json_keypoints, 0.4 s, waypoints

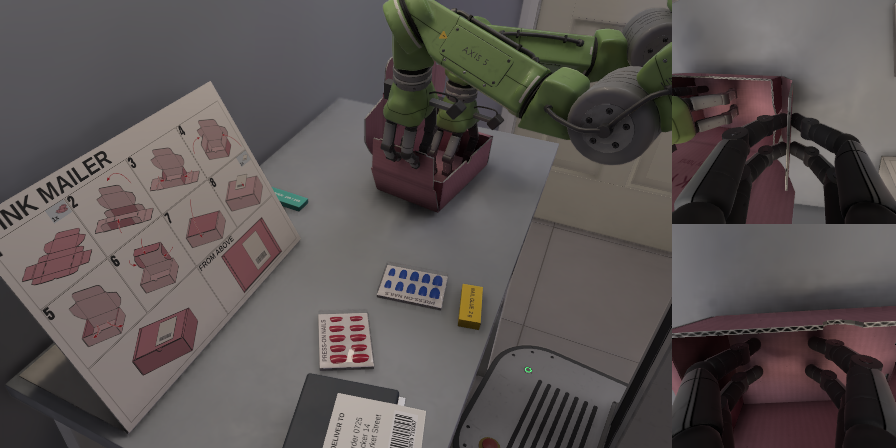R 398 -60 17, 1 0 -100, 7 100 0, 52, tips 18 -33 146, 18 35 146, -18 33 146, -18 -34 146. L 408 111 120, 4 -20 -98, 5 98 -20, 0, tips 19 13 146, 18 -1 145, -18 -1 144, -18 13 145. Base. Camera 33 893 612, 45 -66 -60, -83 -56 0
{"right": {"points": [396.8, -59.9, 137.3, 395.6, -95.3, 17.2, 400.5, -23.8, 17.5], "thumb": [18.3, -33.0, 146.3], "index": [18.4, 34.8, 146.2], "middle": [-18.4, 33.0, 146.4], "ring": [-18.4, -33.7, 146.3]}, "left": {"points": [403.2, 134.7, 237.3, 408.5, 120.7, 117.8, 407.5, 101.1, 121.7], "thumb": [18.6, 12.7, 145.8], "index": [18.4, -1.2, 144.8], "middle": [-18.4, -1.3, 143.8], "ring": [-18.4, 13.0, 145.0]}, "base": [0.0, 0.0, 0.000]}

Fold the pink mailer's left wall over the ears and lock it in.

{"right": {"points": [395.0, -59.3, 125.8, 392.3, -100.1, 5.8, 397.8, -18.0, 5.9], "thumb": [18.3, -33.0, 147.3], "index": [18.4, 44.7, 148.6], "middle": [-18.4, 32.4, 145.8], "ring": [-18.4, -28.7, 147.3]}, "left": {"points": [403.2, 114.6, 244.3, 409.3, 106.7, 124.3, 408.4, 86.9, 127.2], "thumb": [18.6, 1.6, 141.0], "index": [18.4, 14.0, 136.3], "middle": [-18.4, 11.6, 136.2], "ring": [-18.4, -1.2, 138.2]}, "base": [-0.1, 0.0, 0.000]}
